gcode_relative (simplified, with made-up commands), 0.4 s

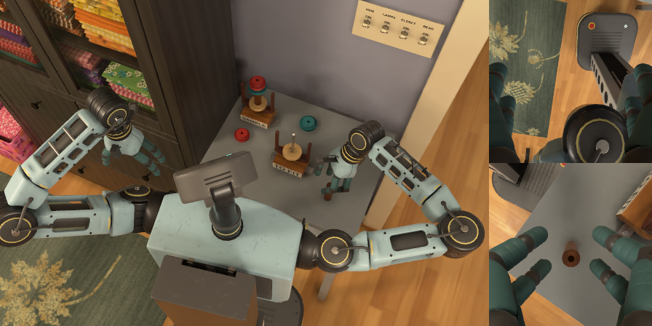R 332 -198 123, -15 32 -94, 90 44 0, 40, tips 19 -28 131, 19 28 131, -19 28 131, -19 -28 131. L 178 273 327, 0 0 -100, 0 -100 0, 112, tips 19 66 131, 19 -66 131, -19 -66 131, -19 66 131. Base. Camera -312 -171 1361, 46 15 -88, 24 -97 -4

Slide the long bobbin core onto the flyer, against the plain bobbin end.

T1 G91 G1 X-0.2 Y0.3 Z-22.5 A0.0 B0.0 C0.0 S32.1
T1 M100 (thumb) 0.0 4.5 -0.5
T1 M100 (index) 0.0 -5.8 -0.6
T1 M100 (middle) 0.0 -5.6 -0.4
T1 M100 (ring) 0.0 6.0 -0.6
